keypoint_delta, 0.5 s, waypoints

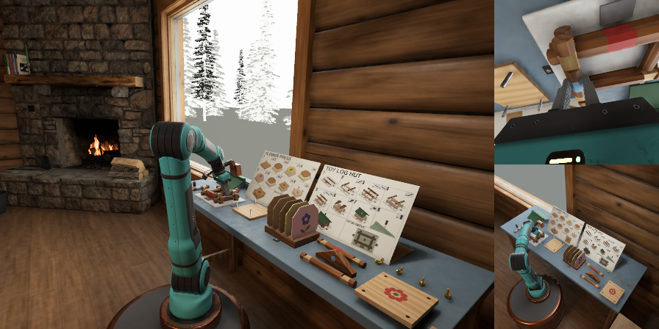R -101 477 1473, 27 94 20, -59 0 81, 23. Base. Camera 540, 1 21 98, 100 -3 0

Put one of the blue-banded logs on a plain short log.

R500509500488501518514501481
